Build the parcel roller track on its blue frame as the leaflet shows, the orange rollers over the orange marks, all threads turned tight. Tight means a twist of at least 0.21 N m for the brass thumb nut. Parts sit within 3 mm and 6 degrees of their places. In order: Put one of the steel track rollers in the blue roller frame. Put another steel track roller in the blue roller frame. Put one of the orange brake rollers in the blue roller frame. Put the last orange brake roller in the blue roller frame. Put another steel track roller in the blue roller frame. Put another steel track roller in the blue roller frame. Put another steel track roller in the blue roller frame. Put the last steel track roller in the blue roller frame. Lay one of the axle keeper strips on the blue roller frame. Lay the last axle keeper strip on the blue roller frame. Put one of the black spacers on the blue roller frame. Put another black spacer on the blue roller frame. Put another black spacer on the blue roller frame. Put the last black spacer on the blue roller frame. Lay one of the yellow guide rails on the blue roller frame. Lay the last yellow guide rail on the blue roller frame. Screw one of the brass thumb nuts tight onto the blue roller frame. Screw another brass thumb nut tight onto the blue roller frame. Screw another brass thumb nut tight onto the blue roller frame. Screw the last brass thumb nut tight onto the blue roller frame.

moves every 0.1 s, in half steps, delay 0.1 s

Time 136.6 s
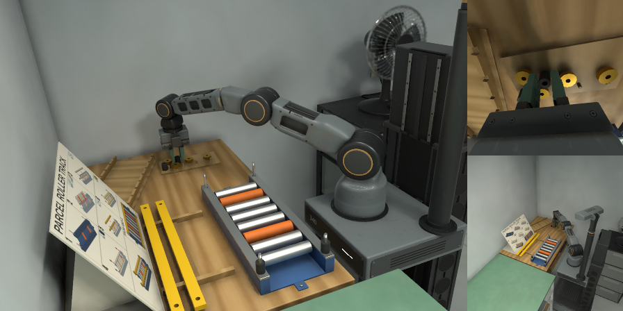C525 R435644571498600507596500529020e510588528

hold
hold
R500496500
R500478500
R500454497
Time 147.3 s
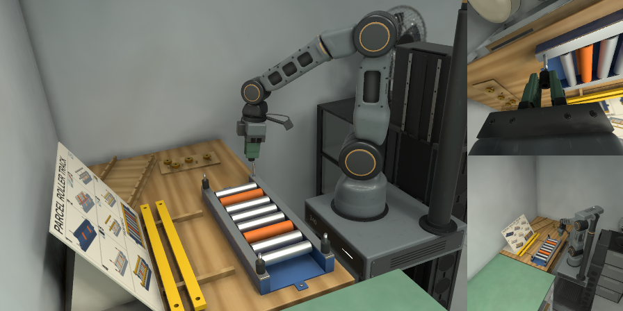C525 R501623519486599498515500401018e578537493

hold
hold
R499504501
R499508501
R500512500
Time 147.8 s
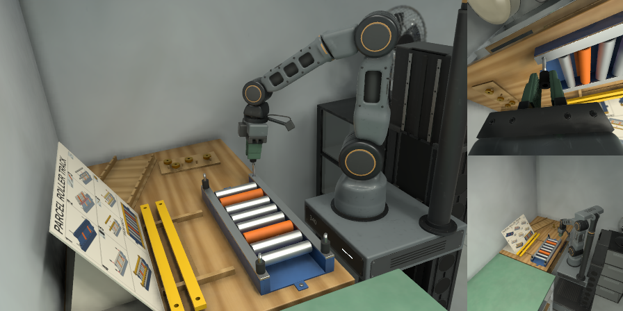C525 R502624519486599498515500401018e579537492

R500516500503500500500
R500518500
R500516500500500500500
R500510500
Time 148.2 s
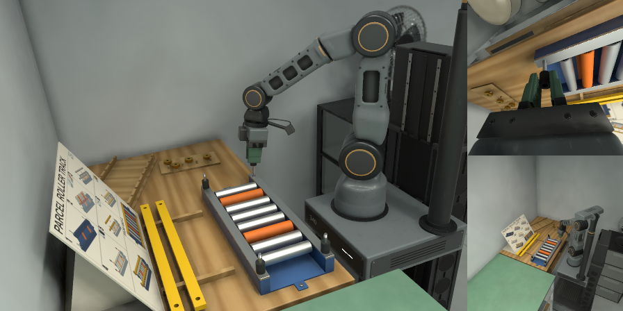C525 R501627519486599499515501401018e577537493

hold
hold
hold
R500512500
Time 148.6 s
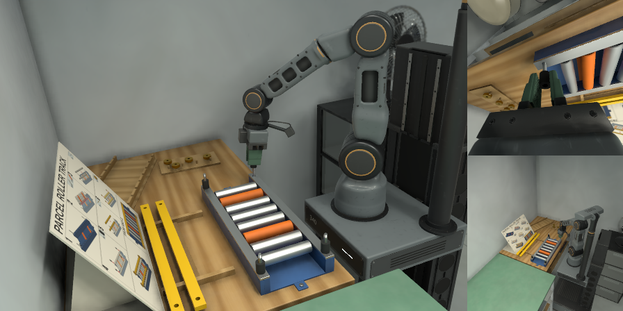C525 R501628519486599498515500401018e577537493

R500524500
R499528501
R499528501
R500524500
